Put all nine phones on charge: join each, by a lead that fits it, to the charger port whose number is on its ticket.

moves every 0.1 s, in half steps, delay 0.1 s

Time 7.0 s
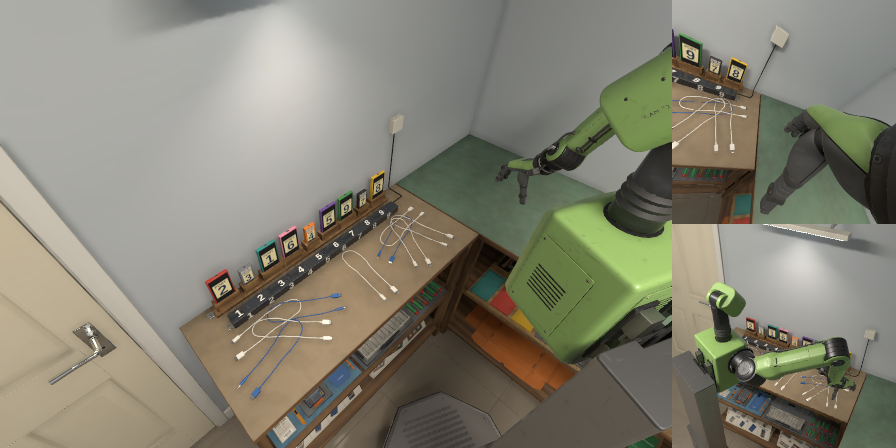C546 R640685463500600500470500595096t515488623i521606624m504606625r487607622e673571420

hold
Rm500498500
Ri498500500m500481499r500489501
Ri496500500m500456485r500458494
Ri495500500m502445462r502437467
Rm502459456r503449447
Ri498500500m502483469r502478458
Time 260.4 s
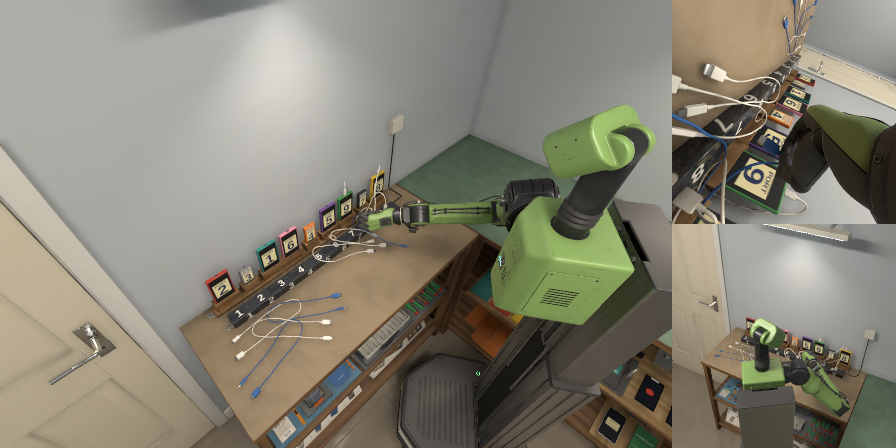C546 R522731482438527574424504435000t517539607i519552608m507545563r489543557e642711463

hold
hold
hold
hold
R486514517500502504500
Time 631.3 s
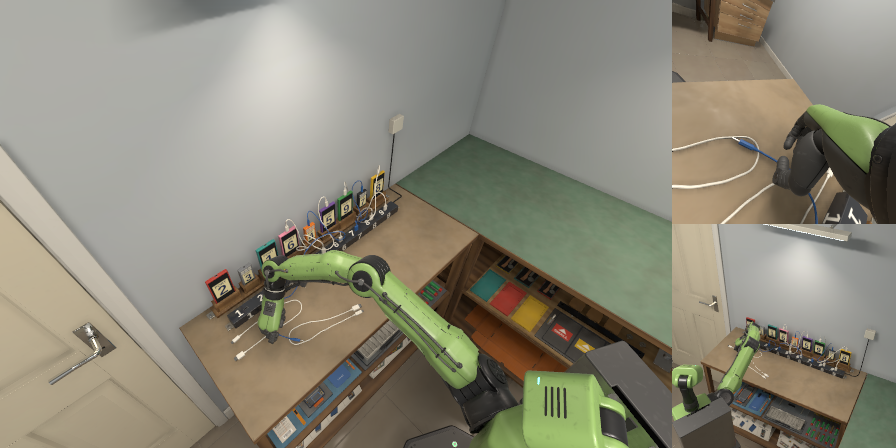C546 R453753380501600506471506405006t518532606i518562608m506544574r490540566e520681379

hold
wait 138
R504502498498500501500
R520514496494492501500
R536528493489484500500
R538532492490486498500
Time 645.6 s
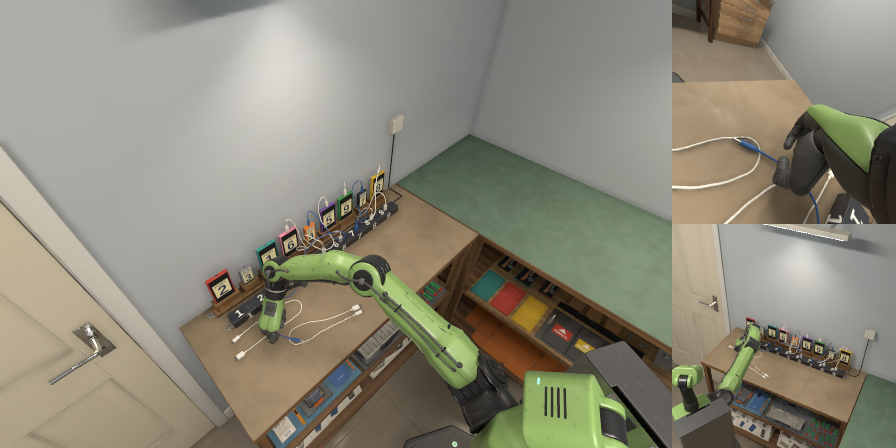C546 R454754379500600505473505404006t518532606i518562608m506544574r490540566e521682380

R527528492493492494500
R515522495
R510518498
R504512500
R502508499
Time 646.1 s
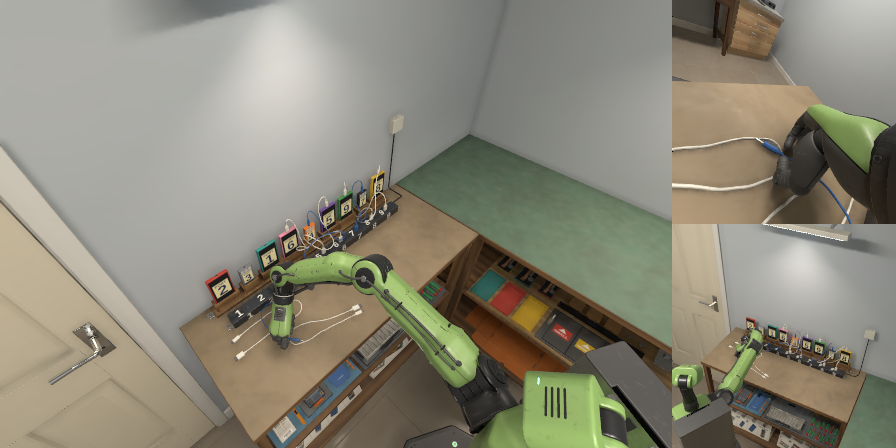C546 R461761378503600499480500402006t518532606i518562608m506544574r490540566e523685383

hold
hold
Rt500504500i501496500
Rt500505500i501495500
Ri501495500
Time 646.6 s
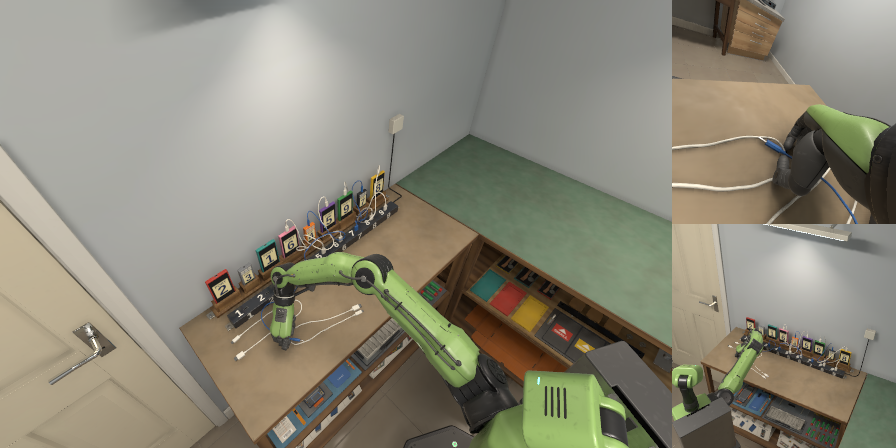C546 R461762378503600500479500402001t518535606i519559608m506544574r490540566e523685383

Ri500495500
Ri500495500
Rt500501500i501495499
Rt500502500i501495499
Rt500503500i501495499
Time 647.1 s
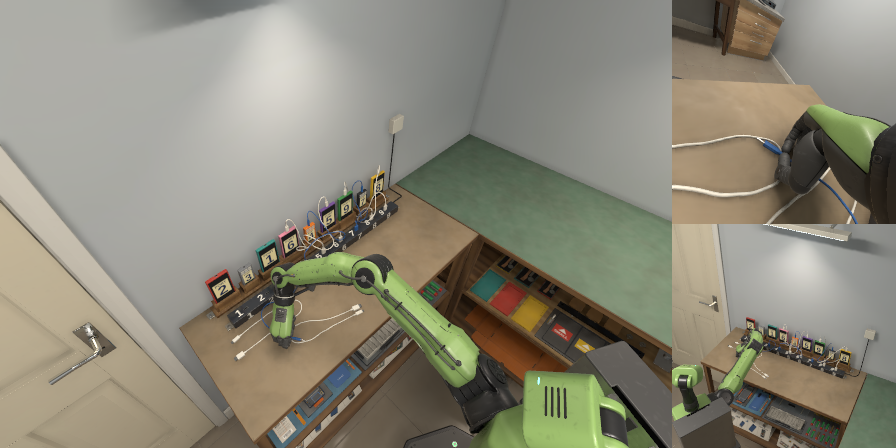C546 R461762378503600500479500402000t518537606i519553608m506544574r490540566e523685383

Rt500503498i500497498r500500499
Rt501505497i501495497m500500499r500500498
Rt501506496i501494496m500500497r500500497
Rt501507496i501493496r500500497
R500498500t501508496m500500497
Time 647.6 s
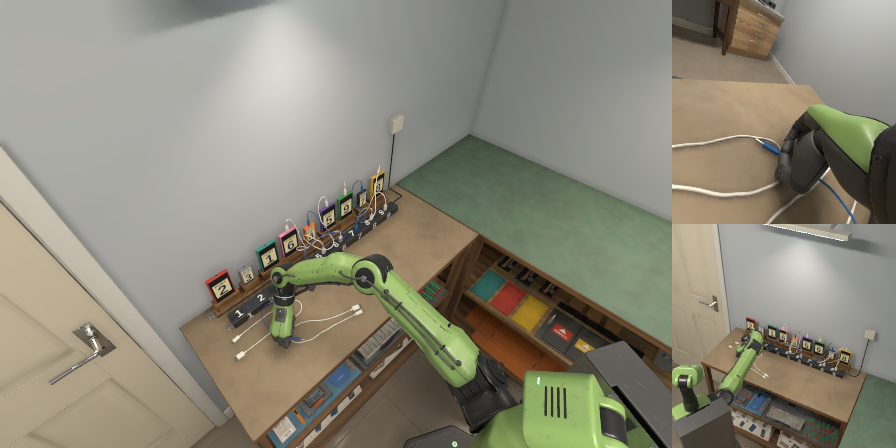C546 R461762378503600500479500402000t518537606i519552608m506544572r490540564e523685383

R500494500i502492495r500501498
R500486500499500498500
R500474500498500496500t501510495i502491494m500500499
R500466500498500496500
R499464498498500496500t501511494i502490494m500500498r500500499
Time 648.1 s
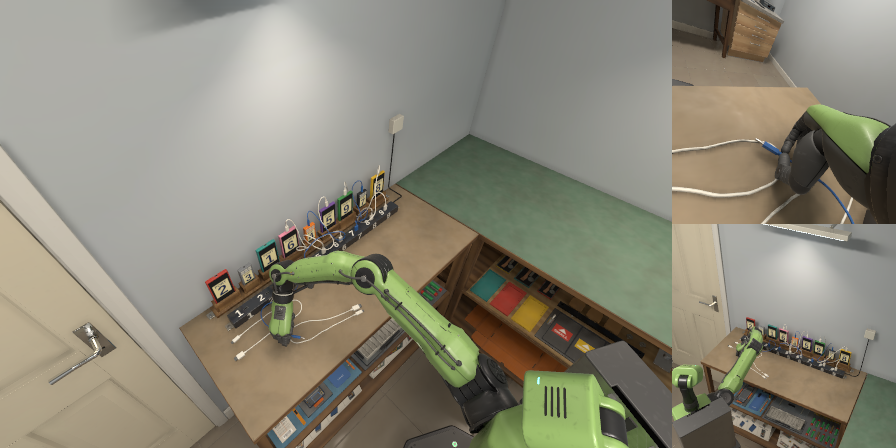C546 R461757378504600498480499402000t518538607i519552608m506544569r490541562e523683382

R500466500498498496500
R502478499498498496500t501512493i502489492r500500498
hold
Rt501514492i502487491m500500499
hold
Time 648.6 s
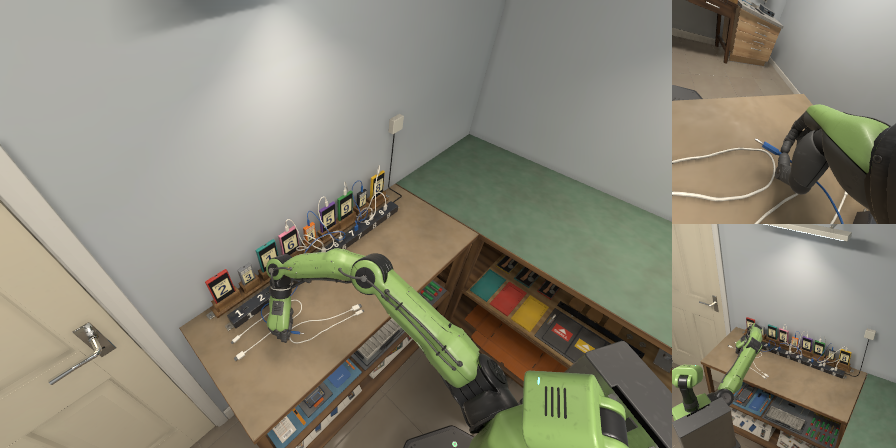C546 R461753378507600498480499402000t517538607i520552608m506544568r490541560e522682381

R500498500t502515491i502486490r500501499
hold
Rt503516490i503485489m500500499
hold
Rt503517489i503484488
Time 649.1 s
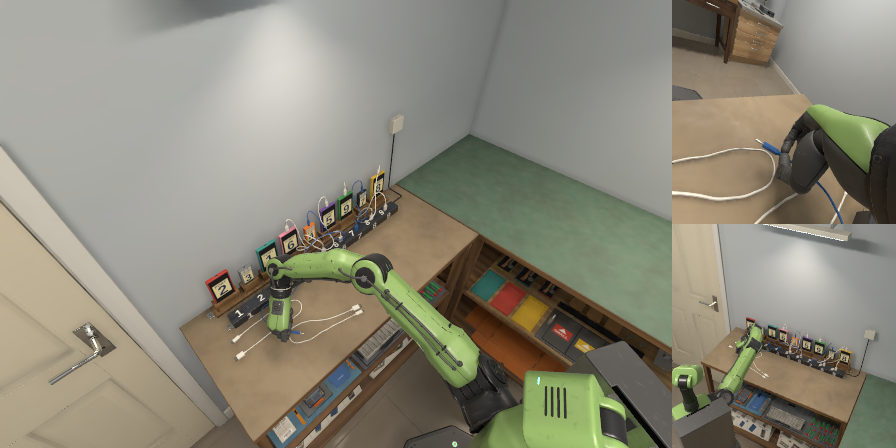C546 R461752378507600498480499402000t517538607i519552608m506544566r490542559e522682381

hold
R498498501501502502500t503518488m500501499r500500499
R490484511497506512500t503519488i504483487
R481466526492512526500
R473448542485518541500t503520487i504482486m500500499r500500499
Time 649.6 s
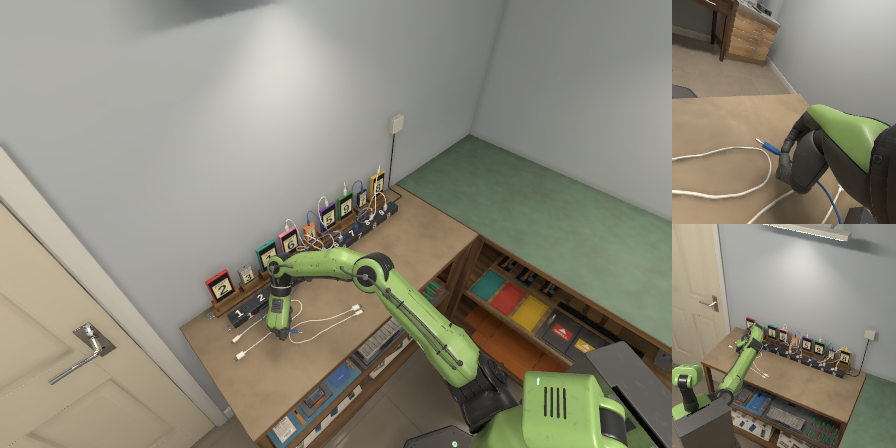C546 R458749380498600495477494403000t517538607i519552609m506545565r490542558e526682384

R464436553483522551500
R458430558484524557500t504521486i505481485m500500499
R452430556486526558500
R447434554491530559500t504522484i505480483m500500499r499501499
R442436552496532556500
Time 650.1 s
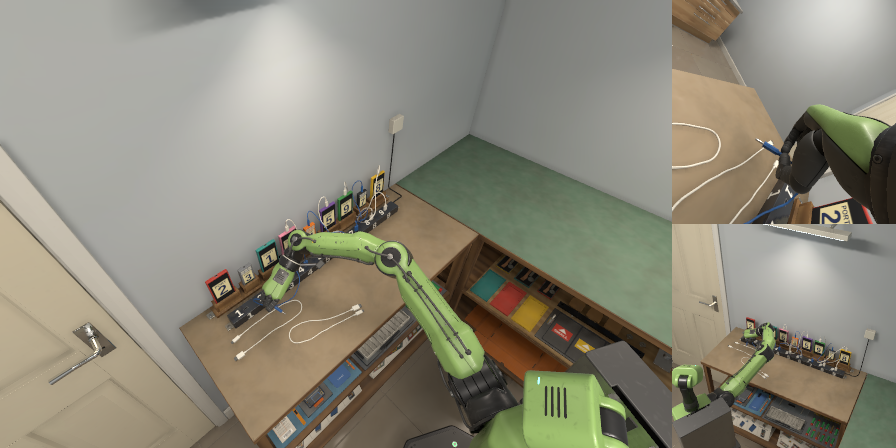C546 R445732394450586489465468412000t517538607i519552609m506545564r490542557e541687396

R436440548503536551500
R434444544510538548500
R439450540518540540500
R446456537522538534500
R455460531525538528500e504496500
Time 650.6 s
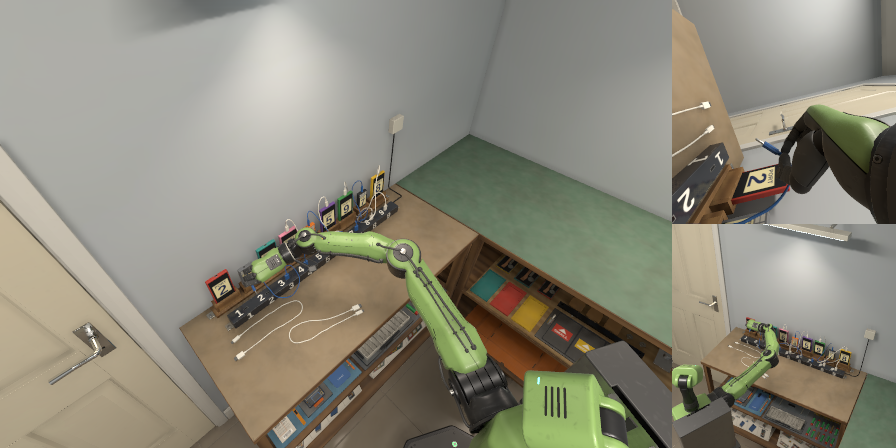C546 R429717406422560518452460422000t517538607i519552609m507545564r489543556e546691399

R463462529527538523500
R471462528532540519500
R480470524533540516500
R487472525536540513500
R494476527539540509500
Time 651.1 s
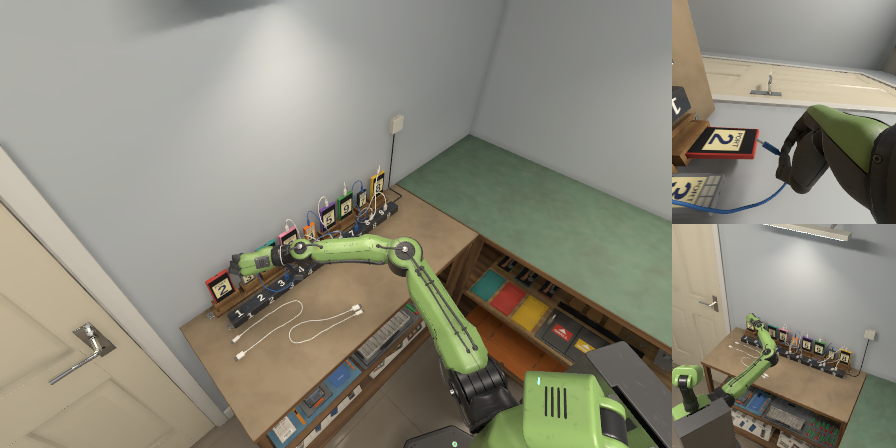C546 R423708414425539554434469431000t517538607i519552609m507545564r489543556e546688399

R501482528541542504500
R505492531541542499500
R500522535538540492500
R490552537532536488500
R484560529519524489500
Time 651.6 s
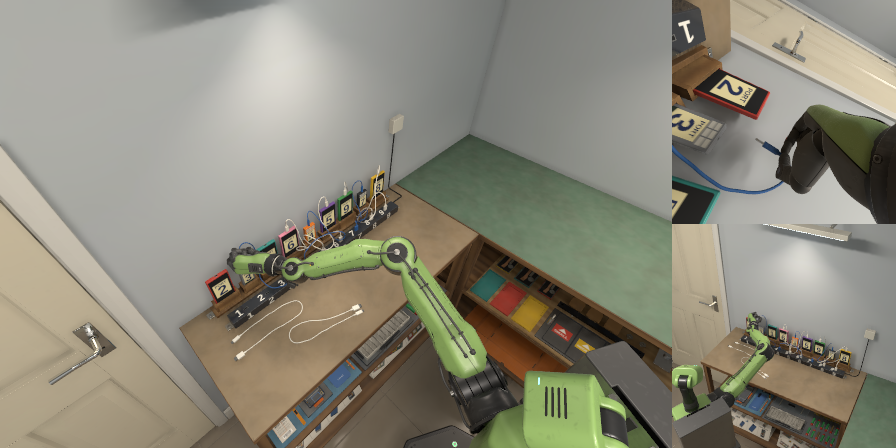C546 R424707424450514586413491451000t517538607i519552609m507545563r489543556e541681394

R484552518509512492500
R491532510
hold
hold
R502500499500500500500
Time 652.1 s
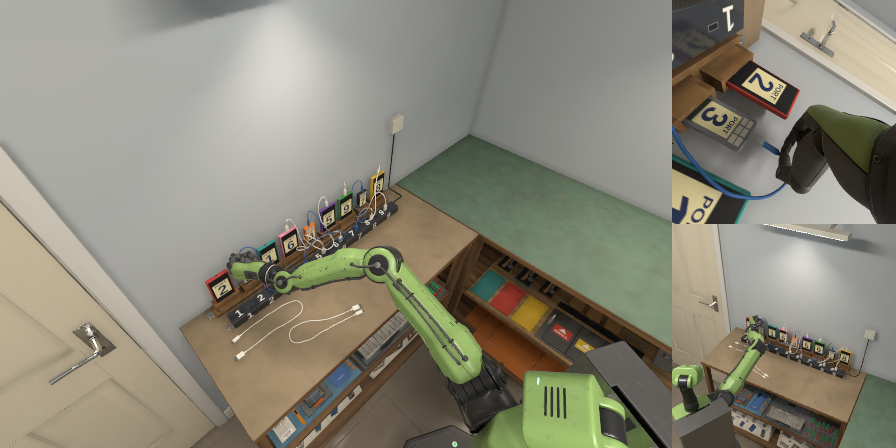C546 R421716427458510590409499458000t517538607i519552609m507545563r489543556e530679387

hold
hold
R500500500
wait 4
R499500498
hold
hold
hold
R501504502
R499508503499500498500
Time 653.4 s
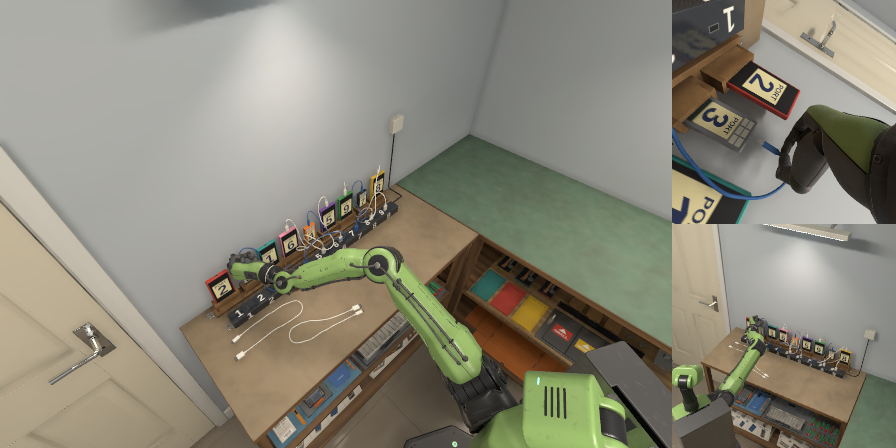C546 R421716427458510590409499458000t517538607i519552609m507545563r489543556e530679386

R499510503
R500510500
R502510495
R503508492500500500500
R501506493
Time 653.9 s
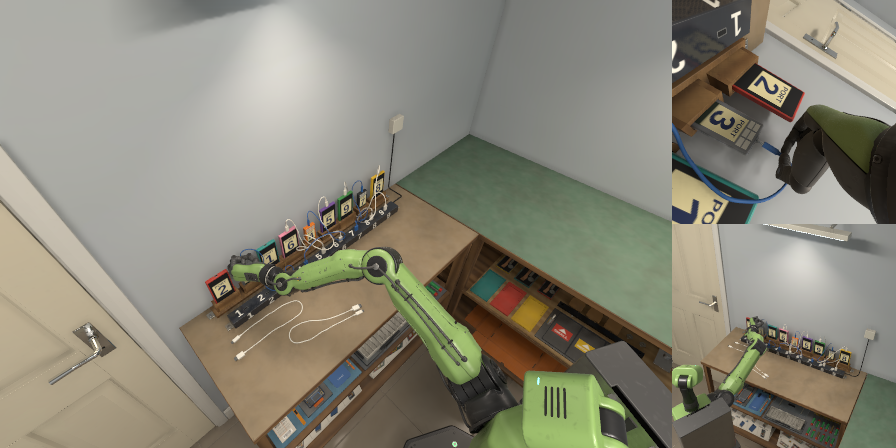C546 R421719427459511590409499459000t517538607i519552609m507545563r489543556e529680386

R501506497
R499506498
hold
hold
hold
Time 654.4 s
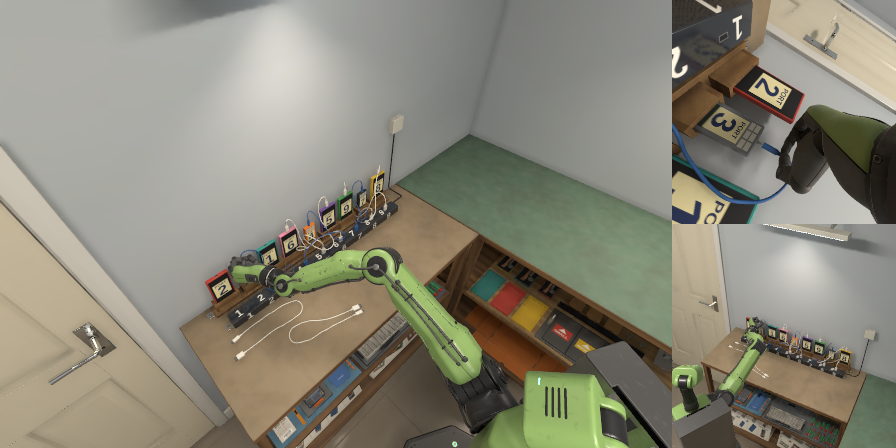C546 R422719427459511590409499459000t517538607i519552609m507545563r489543556e529680386

hold
R500508500
R499512498499500498500
R499516498
R497516499
R499518498497500499500
R499522498
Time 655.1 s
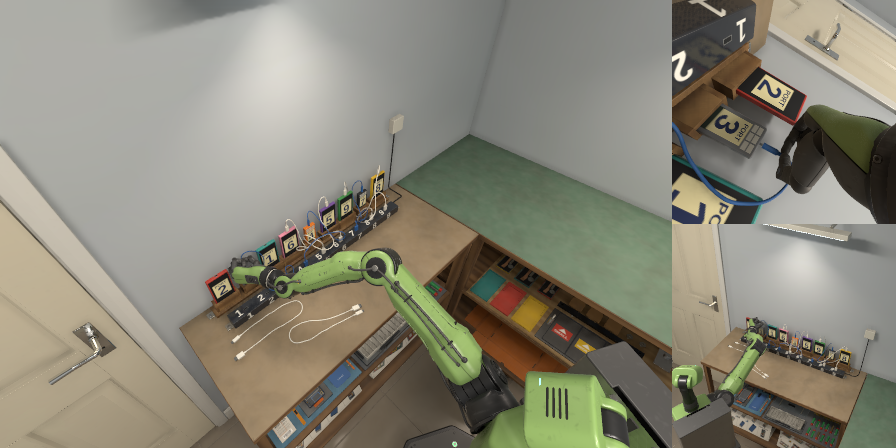C546 R422721427459511591409500459000t516538607i519552609m507545563r489543556e528680386

R498524501498500496500
R496526502
R496530500498502496500
R497528499
R499530498
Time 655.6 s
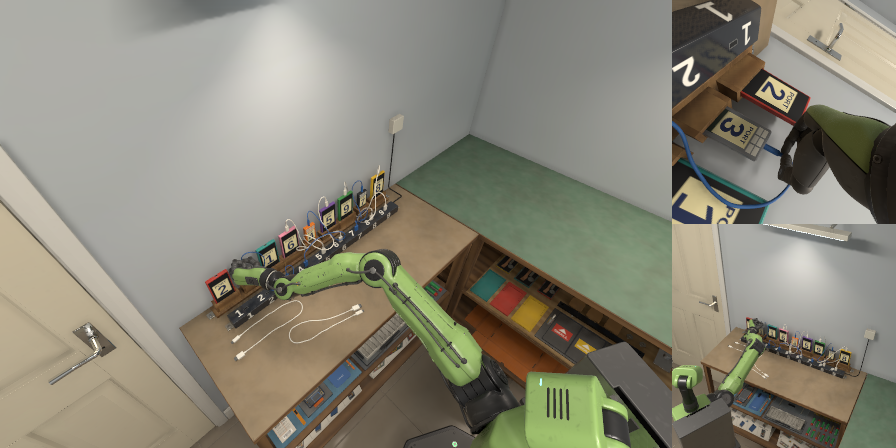C546 R422723427460511591408500460000t513539607i519552609m507545563r489543556e527681385

R497534499
R496536500
R496538500498500495500
hold
R492510506499500498500
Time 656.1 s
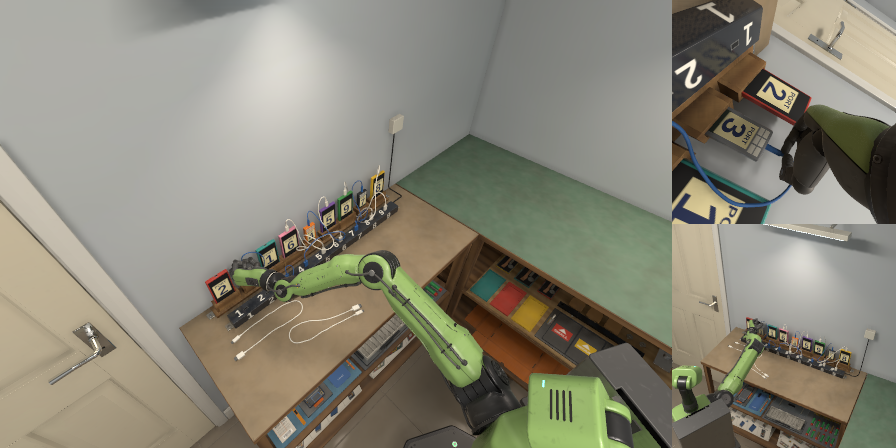C546 R422723427461511592408499461000t513539606i519552609m507545563r489543556e526681384

hold
hold
hold
hold
hold
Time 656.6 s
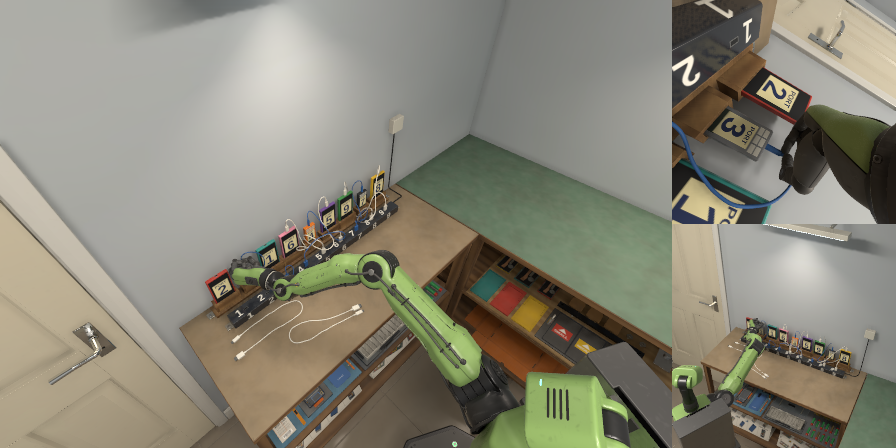C546 R421723427461511591408499461000t513539606i519552609m507545563r489543556e526681384

hold
R497518499
R497522499
R497524499
hold
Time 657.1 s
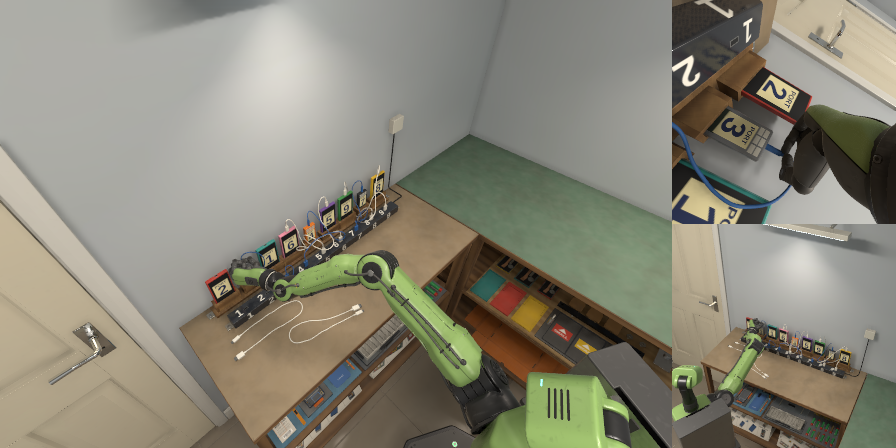C546 R421723427462511592408499461000t513539606i519552609m507545563r489543556e526681384

R496516502
R496510502t508521485m500500499
R496510502499500498500t507515491i504486488m500500502r501499502
Rt506502497i501500495m500499505r501499505
Rt504492500i499510499m500500507r501497507
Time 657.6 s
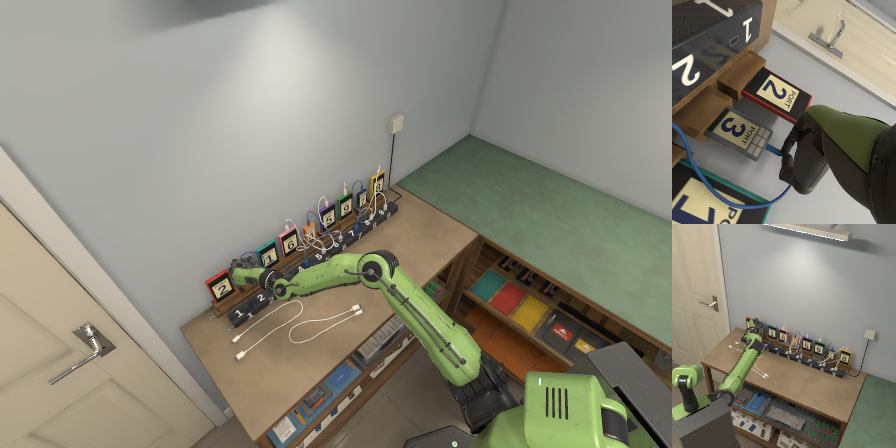C546 R421723428461511592408499461000t513539606i519553608m507544565r490542558e526681384

Rt505490501i499512499m500499505r500498507
Rt502490502i498512501m500500502r500499505
Rt501496500i499509500m500500502
R498500501m500500502
Rm500500504
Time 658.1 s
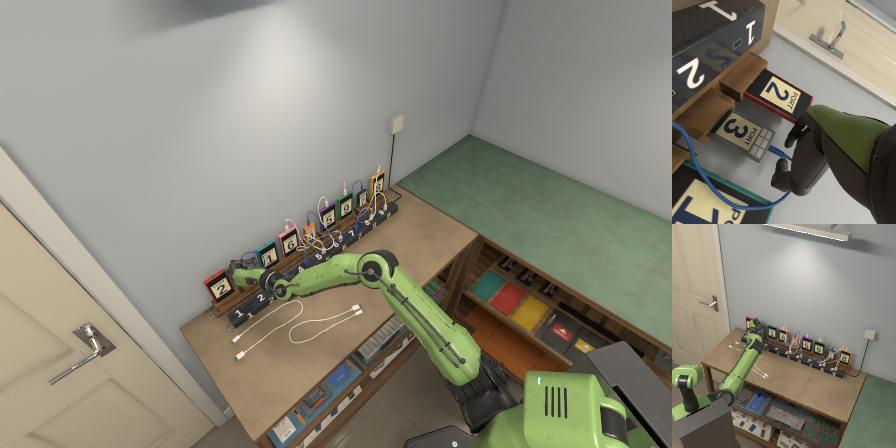C546 R421724427461512591408499461010t518529606i518565607m507544571r490540566e526681384

R500500496
R507500486501500502500t499501500i499503501
R517498475
R530494463500502504500i500500501
R543482453501502508500i500497500
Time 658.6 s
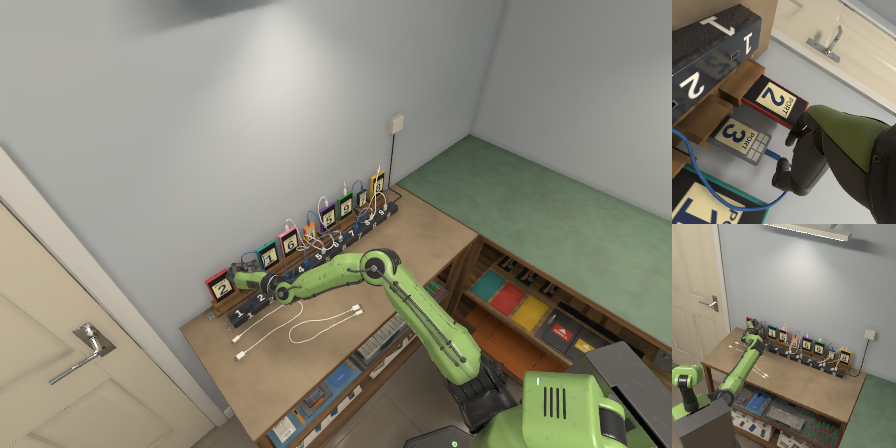C546 R423723423460511591408499460011t517530606i517568608m507544574r490540566e528681386

R551470447504504509500i500496500
R551458447507504510500
R545454452506504508500i500498500
R527468471504502505500
R510486489
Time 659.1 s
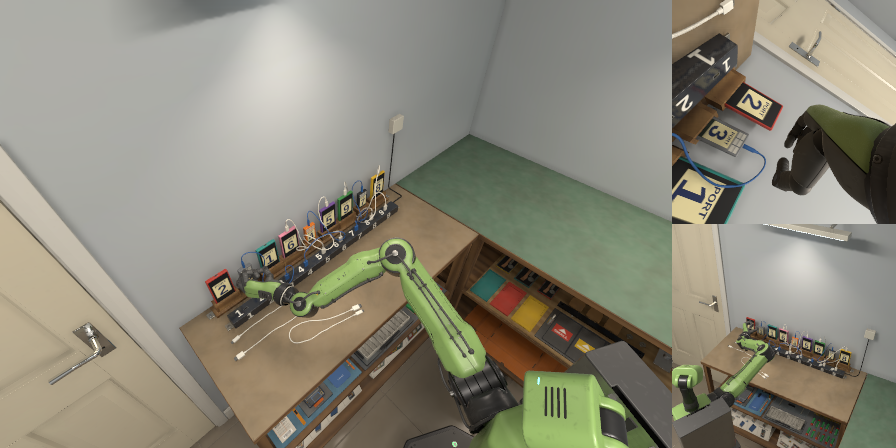C546 R435715411462505592408493462009t517530606i518564608m507544574r490540566e540683395

hold
hold
hold
R500498500
hold
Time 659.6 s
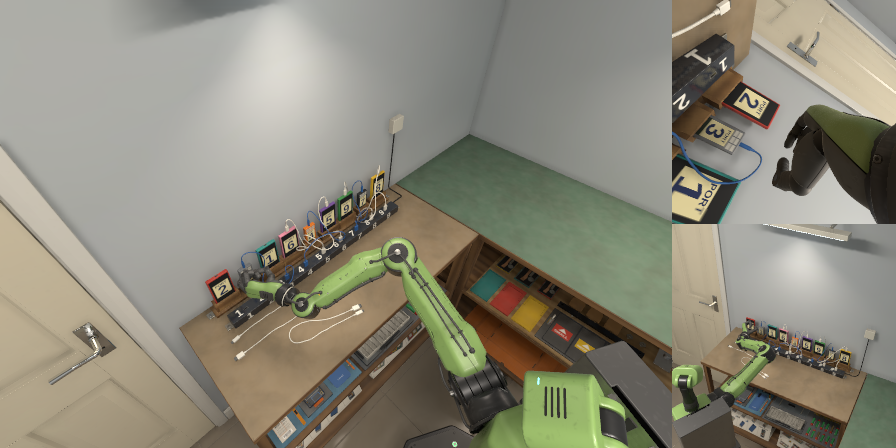C546 R436714411462504592408493462009t517530606i518564608m507544574r490540566e542684396

hold
R500496500
R499488498e497486497
R499478498e497474497
R499468498e497464497
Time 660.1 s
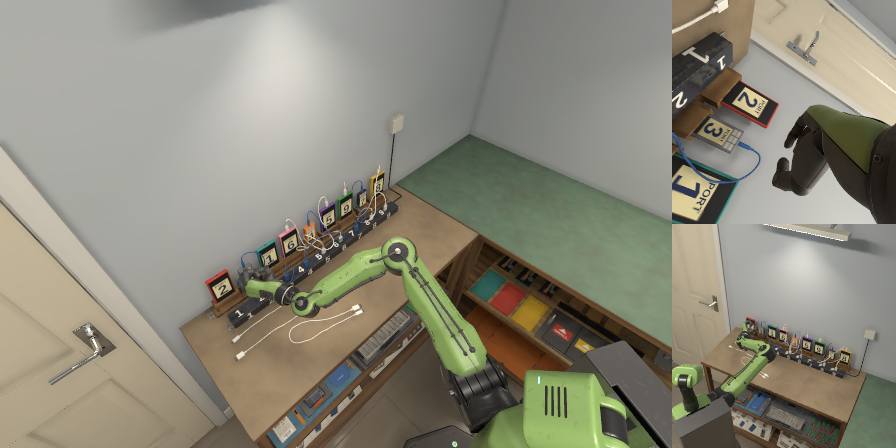C546 R436711411462504592408493462009t517530606i518564608m507544574r490540566e542682396

R502464499e499464498
R500456500e500456500
R500450500e500452500
R499440498e503452501
R501438497e505454502
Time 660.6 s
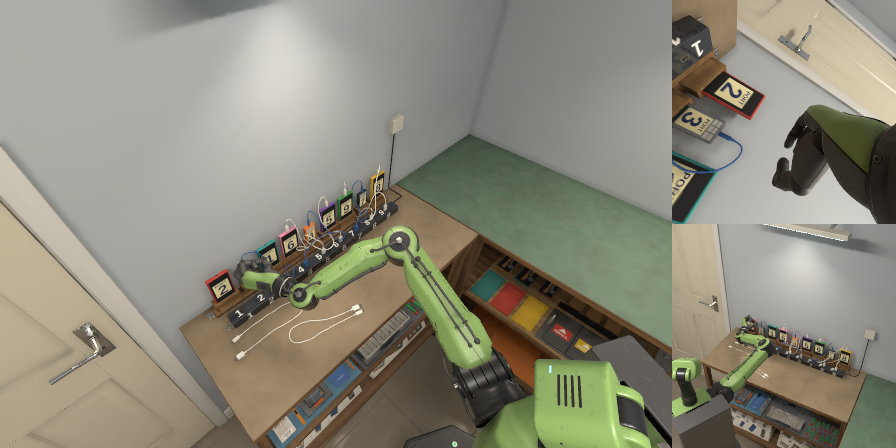C546 R436701411462504592408493462009t517530606i518564608m507544574r490540566e542673396

R502442499e503454501
R500450500e499452498
R499450498e499450498
R499450498e499450498
R499450498e499452498
